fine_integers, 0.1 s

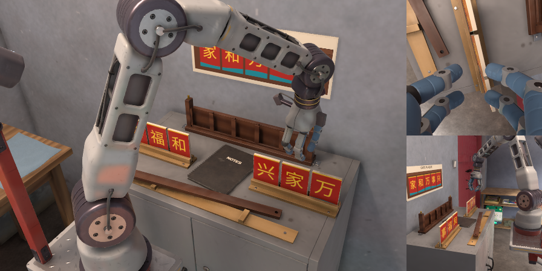R 690 -305 201, 11 5 -99, 97 -22 9, 25, tips 18 -21 147, 18 21 147, -18 20 147, -18 -21 147. Base. Camera -154 -545 837, 70 44 -56, 50 -86 -6
68959,-30460,20072,24268,19473,1836,2550,1842,-2071,14689,1842,2079,14675,-1842,2023,14694,-1842,-2096,14677,0,0,0

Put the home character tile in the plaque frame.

70874,-29738,18809,22989,21283,482,2569,1842,-2062,14689,1842,2113,14684,-1842,2059,14704,-1842,-2070,14686,24,0,0
